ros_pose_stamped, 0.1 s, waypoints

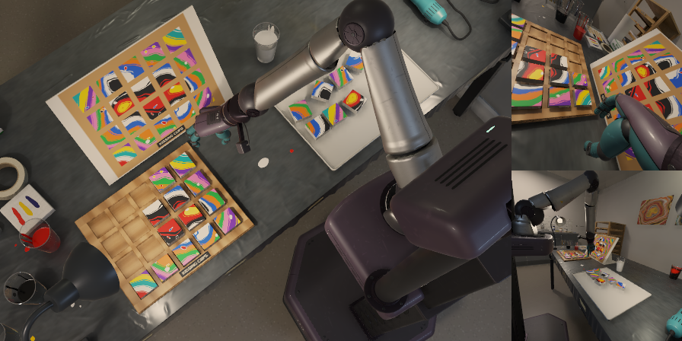R 487 276 74, 0 0 -100, 49 87 0, 55, tips 15 15 125, 21 85 126, 4 85 125, -10 42 56, -22 42 51. Base. Camera -64 463 1448, 29 -17 -94, -51 -86 0
pose: {position: {x: 0.4873, y: 0.2763, z: 0.0735}, orientation: {x: -0.256, y: -0.967, z: 0.000, w: 0.000}}
gripper: {position: 0.0552}
thumb: {thumb_x: 0.0145, thumb_y: 0.0149, thumb_z: 0.1247}
index: {index_x: 0.0212, index_y: 0.0852, index_z: 0.1255}
middle: {middle_x: 0.0042, middle_y: 0.0851, middle_z: 0.1254}
ring: {ring_x: -0.0104, ring_y: 0.0424, ring_z: 0.0557}
little: {little_x: -0.0217, little_y: 0.0423, little_z: 0.0507}
base: {forward: 0.0000, left: 0.0000, turn_left: 0.000}

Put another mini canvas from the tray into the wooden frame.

pose: {position: {x: 0.4912, y: 0.2293, z: 0.0739}, orientation: {x: -0.336, y: -0.942, z: 0.002, w: 0.000}}
gripper: {position: 0.0559}
thumb: {thumb_x: 0.0144, thumb_y: 0.0149, thumb_z: 0.1247}
ring: {ring_x: -0.0097, ring_y: 0.0418, ring_z: 0.0559}
little: {little_x: -0.0217, little_y: 0.0422, little_z: 0.0506}
base: {forward: -0.0002, left: -0.0002, turn_left: 0.000}
